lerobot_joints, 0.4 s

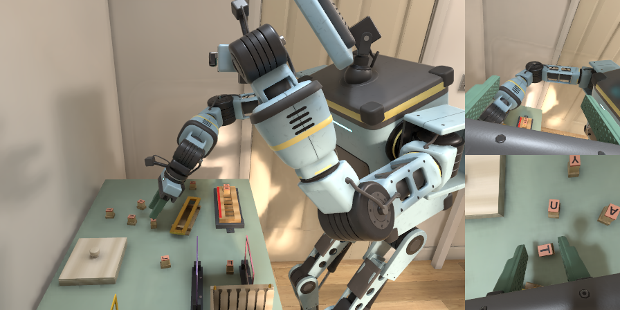R joints 101 26 -91 84 -130 70 72, 650 -132 61, 52 -3 -85, -9 -100 -2, 42. L joints 105 24 -30 85 -54 83 -29, 464 59 530, -25 -94 -22, -97 25 2, 110. Torso joints 437. Base. Camera 737 743 651, -32 -85 -42, -94 34 4
{"right_j1.pos": 100.6, "right_j2.pos": 25.9, "right_j3.pos": -90.8, "right_j4.pos": 84.0, "right_j5.pos": -130.3, "right_j6.pos": 69.6, "right_j7.pos": 71.6, "right_grip.pos": 38, "left_j1.pos": 104.8, "left_j2.pos": 23.6, "left_j3.pos": -30.0, "left_j4.pos": 84.9, "left_j5.pos": -53.8, "left_j6.pos": 83.1, "left_j7.pos": -28.8, "left_grip.pos": 100, "t1.pos": 437.1, "forward.pos": 0.0, "left.pos": 0.0, "turn_left.pos": 0.0}

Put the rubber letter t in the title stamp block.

{"right_j1.pos": 99.3, "right_j2.pos": 25.4, "right_j3.pos": -91.3, "right_j4.pos": 83.0, "right_j5.pos": -131.6, "right_j6.pos": 68.4, "right_j7.pos": 72.0, "right_grip.pos": 38, "left_j1.pos": 104.8, "left_j2.pos": 23.5, "left_j3.pos": -30.0, "left_j4.pos": 84.9, "left_j5.pos": -53.8, "left_j6.pos": 83.1, "left_j7.pos": -28.8, "left_grip.pos": 100, "t1.pos": 437.1, "forward.pos": 0.0, "left.pos": -0.1, "turn_left.pos": 0.0}
